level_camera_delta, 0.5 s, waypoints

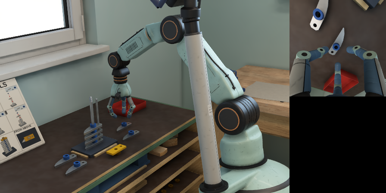R -123 631 1624, 0 100 0, -81 0 58, 54, tips 0 -35 146, 30 17 146, -30 18 147. Base. Camera 707, -1 32 95, 100 4 0

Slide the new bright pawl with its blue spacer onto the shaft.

R501524500500500500501i500500500m500500500 B500500500
